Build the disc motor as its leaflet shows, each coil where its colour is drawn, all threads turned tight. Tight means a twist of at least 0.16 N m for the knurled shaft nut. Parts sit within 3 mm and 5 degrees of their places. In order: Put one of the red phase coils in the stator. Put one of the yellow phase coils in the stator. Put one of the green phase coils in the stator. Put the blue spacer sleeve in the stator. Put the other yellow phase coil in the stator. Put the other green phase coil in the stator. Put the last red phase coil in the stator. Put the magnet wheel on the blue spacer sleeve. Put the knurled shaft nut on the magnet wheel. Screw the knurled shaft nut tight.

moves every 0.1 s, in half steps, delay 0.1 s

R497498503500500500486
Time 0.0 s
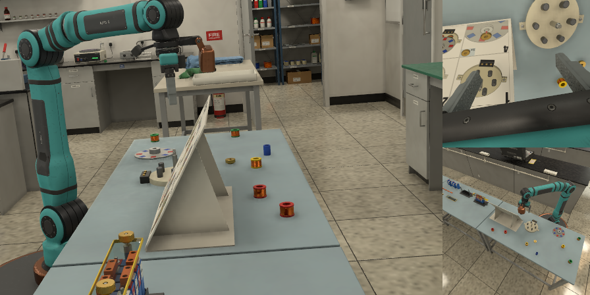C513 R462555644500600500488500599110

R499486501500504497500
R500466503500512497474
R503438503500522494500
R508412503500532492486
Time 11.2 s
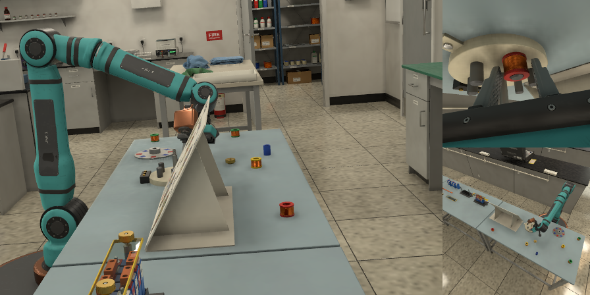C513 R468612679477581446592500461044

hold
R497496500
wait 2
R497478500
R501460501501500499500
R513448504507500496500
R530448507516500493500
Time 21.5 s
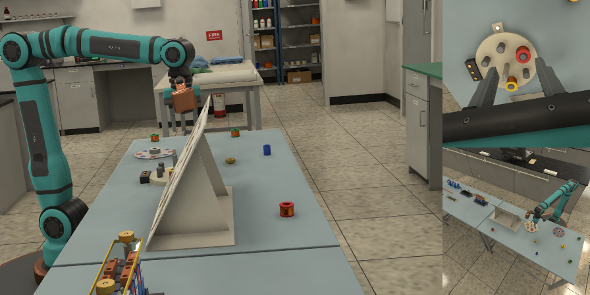C513 R468584692500600499599500511055

R543496639503452500500
R543502639503454500500
R543506639503454500500
R543512639501454499500
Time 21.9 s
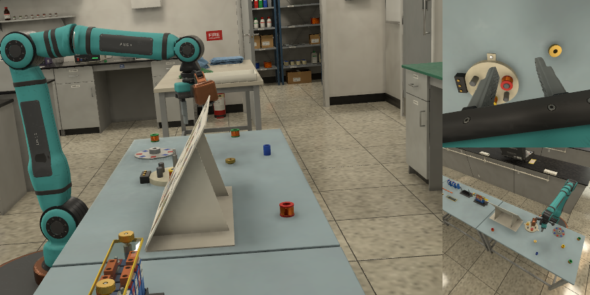C513 R475583715500600499593501537055

R543516639501454499500
R543518639501454499500
R542520638503454500500
R542524638503454500500
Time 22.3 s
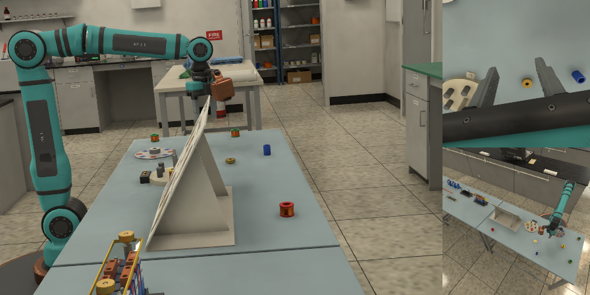C513 R482586737500600499580501560055

R543526636503454500500
R543528636501454499500
R543530636501454499500
R542532635500454500500
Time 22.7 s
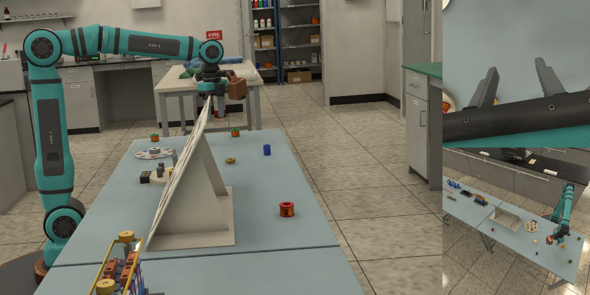C513 R490590759500600499561501579055

R542536635501454501500
R543538634503452500500
R542540632503452500500
R541540628503452500500
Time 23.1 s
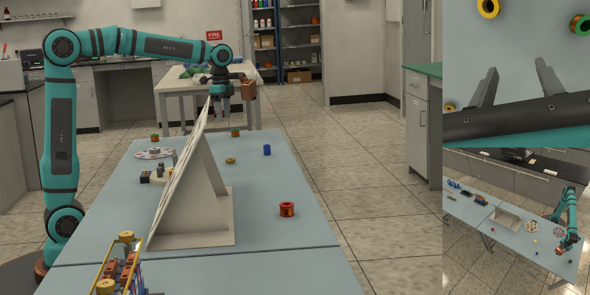C513 R497596781500600499538501593055

R538542622501452499500
R535544614501450499500
R531544601501452499500
R524542577503456500500
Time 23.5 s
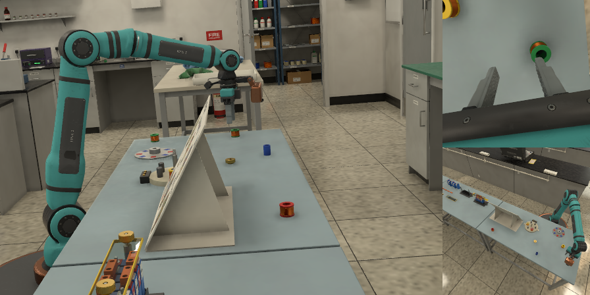C513 R503603800500600499511501599055

R516538551503466500500
R508524526503478500500
hold
R501502501500496500500
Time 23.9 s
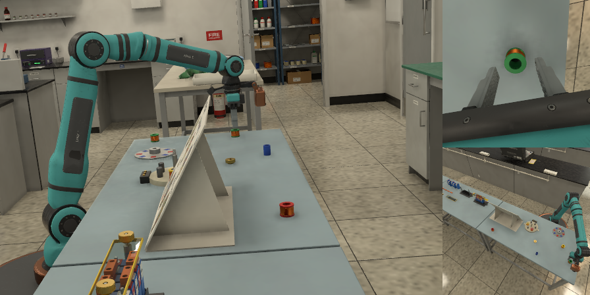C513 R505608807500600500495500600055

hold
hold
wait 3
R499496496
hold
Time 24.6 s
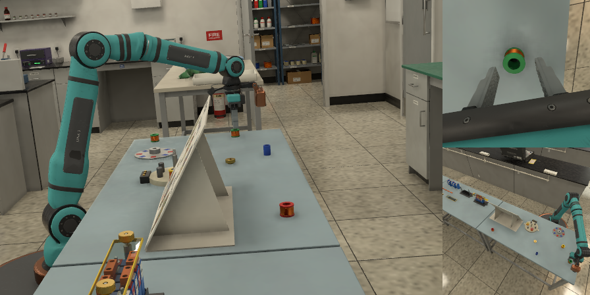C513 R505609807500600499494501600055

hold
R497498497
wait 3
R497506497
R496518496
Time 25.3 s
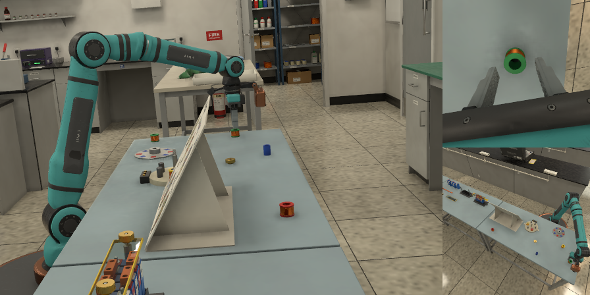C513 R505609807500600499494501600055

R496532496
R497538494
R497536497
R497528497
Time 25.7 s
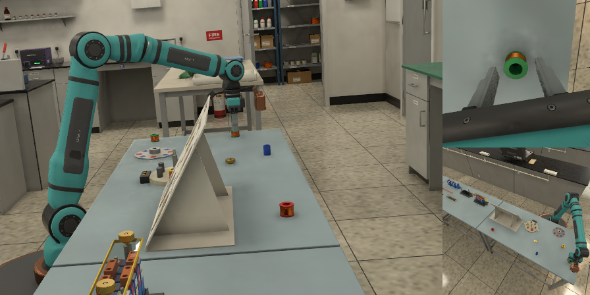C513 R505614806500600499494501600055

R499516499
hold
hold
R499498499501500499460
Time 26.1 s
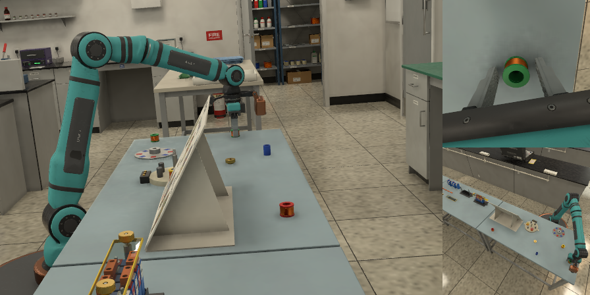C513 R505617806500600499494501600055

R499498499501500499460
R499496499500500500460
R499498499500500500467
hold
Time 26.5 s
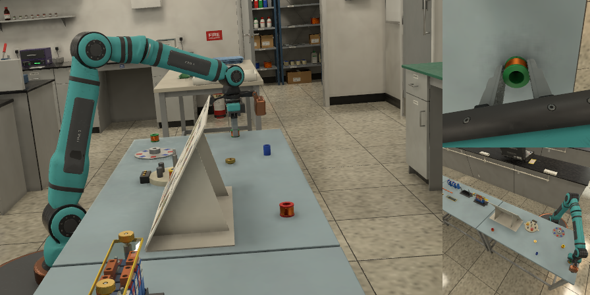C513 R505617806500600500494500600033

hold
R496478493500496500500
R495460483500492500500
R488440456500484500500
R481434426500476500500
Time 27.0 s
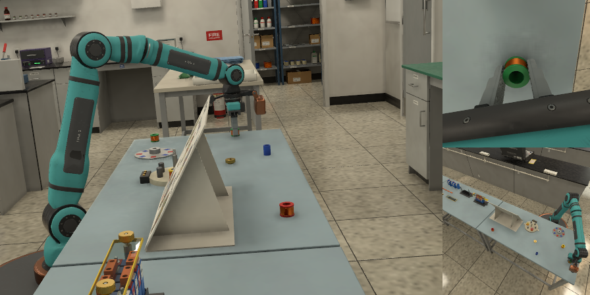C513 R505614805500600500492500600033

R473438395500472500500
R468448375500470500500
R464460362500472500500
R462466358500472500500
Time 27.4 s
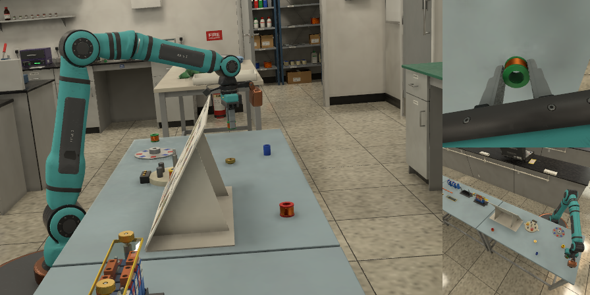C513 R500605789500600500476500597033

R461474357500474500500
R461476357499474501500
R461480354499474501500
R461482354497474500500
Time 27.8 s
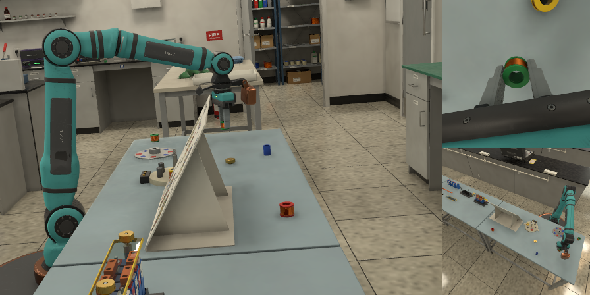C513 R494601766500600501462499592033

R461486354499474499500
R462488355499474499500
R462490355499474499500
R462492355499474501500
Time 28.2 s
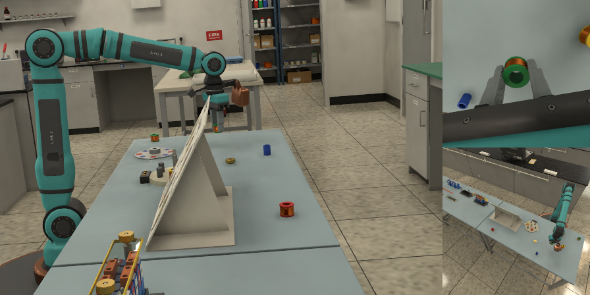C513 R488599742500600501449500586033

R461494354497476500500
R461496354497476500500
R461496354497474500500
R461498354499474501500
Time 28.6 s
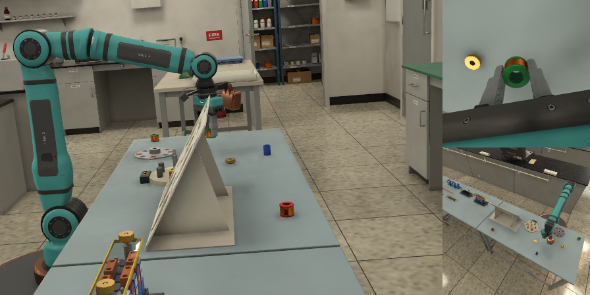C513 R482598718500600501437500578033

R462500355499474501500
R462502355499474501500
R461504354497472500500
R462508355497472500500
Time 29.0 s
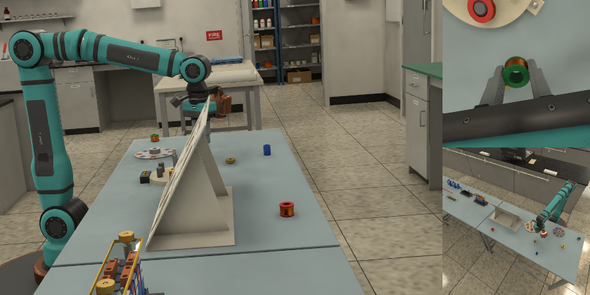C513 R476598695500600501426499567033

R464512362497472500500
R468516375497472500500
R474520405497474500500
R481522435497480500500
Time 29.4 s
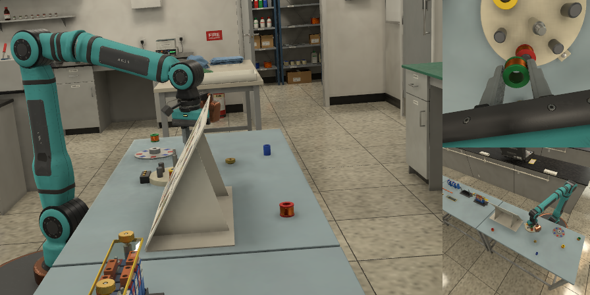C513 R471600675500600501417500556033

R489518466499488501500
hold
hold
hold
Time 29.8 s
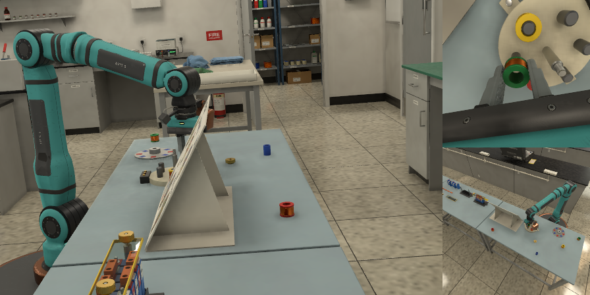C513 R469604667500600500412500548033

hold
hold
hold
R499496504
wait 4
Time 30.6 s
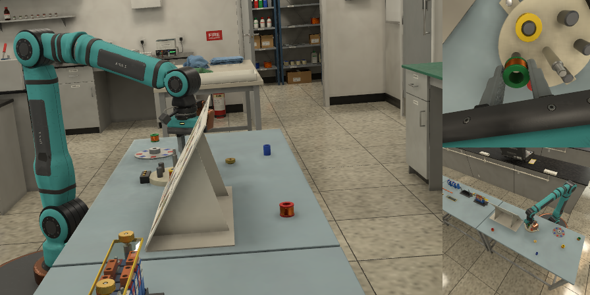C513 R469604667500600500412500548033

R499506501
R497514500
R497520500
R497524500
R497530503
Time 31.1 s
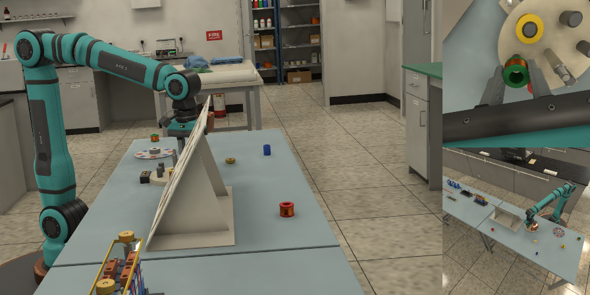C513 R469607667500600500412500548033

R499534501
R499532501
R499526501
hold
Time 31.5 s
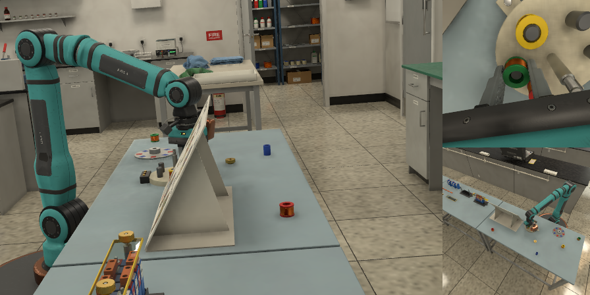C513 R469612667500600500412500548033

hold
hold
R499500501500498500511
hold
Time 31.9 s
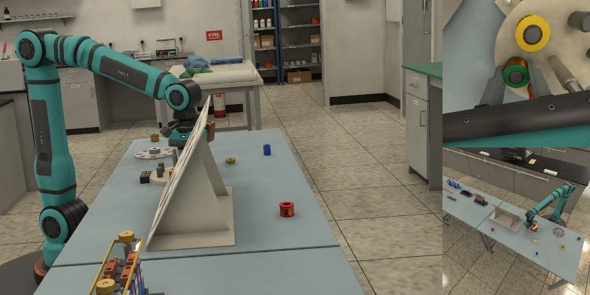C513 R469613667500600500412500548043

hold
hold
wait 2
R497478500
R499460501
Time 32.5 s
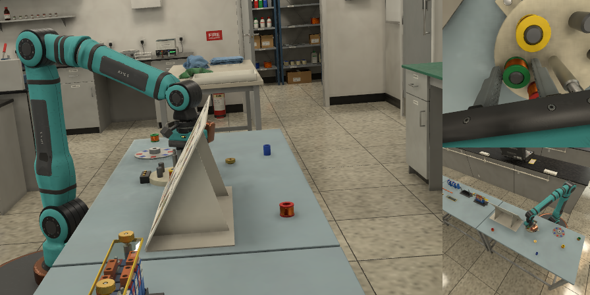C513 R469613667500600500412500547044

R507446510499498499500
R518446521500494500500
R542454543500490500500
R564464563500488500500
